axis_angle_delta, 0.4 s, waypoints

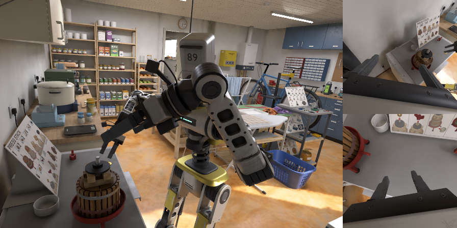R 371 -301 83, 54 10 -83, 17 -99 -1, 60. L 561 251 431, 49 -64 -59, -85 -49 -18, 110. Base. Camera 766 631 601, -64 -72 -28, -76 65 7

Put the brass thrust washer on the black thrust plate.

right position: -5.9 -8.6 -6.9; rotation: -0.06 0.03 -1.00 5.1
left position: 0.0 0.0 0.0; rotation: 0.59 -0.13 0.80 0.1
base: 0.0 0.0 0.0
